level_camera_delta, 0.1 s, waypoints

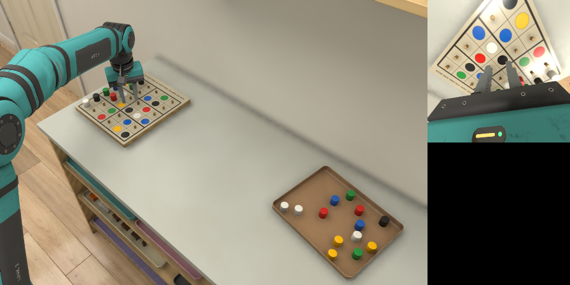R -281 806 963, -1 100 0, -93 -1 -36, 30. Camera 886, 0 73 69, 100 0 0

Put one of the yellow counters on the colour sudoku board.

R593500424499501499500
